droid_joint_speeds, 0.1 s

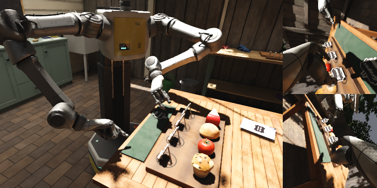R joints 69 78 -124 107 57 33 -19, 558 -325 785, 47 29 -83, 10 92 37, 0, tips 27 85 103, 31 115 134, 5 43 70, -11 40 64. L joints 82 29 -117 130 3 -90 72, 503 -10 856, 59 33 -74, -54 84 -6, 41, tips 12 -10 134, 16 -89 136, 7 -47 79, -11 -44 70. Torso joints 693. Base. Camera 1065 -548 1286, -74 51 -44, 55 84 4

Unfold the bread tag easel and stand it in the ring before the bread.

[0.00, 0.00, 0.00, 0.00, 0.00, 0.00, 0.00, 1.00, 0.000, 0.000, 0.000, 0.000, 0.000, 0.000, 0.000, 0.000, 0.000, 0.000, 0.000, 0.000, 0.03, -0.02, 0.07, 0.18, 0.08, -0.19, -0.02, 0.61, 0.000, 0.000, 0.000, 0.000, 0.000, 0.000, 0.000, 0.000, 0.000, 0.000, 0.000, 0.000, 0.000, 0.000, 0.000, 0.00]
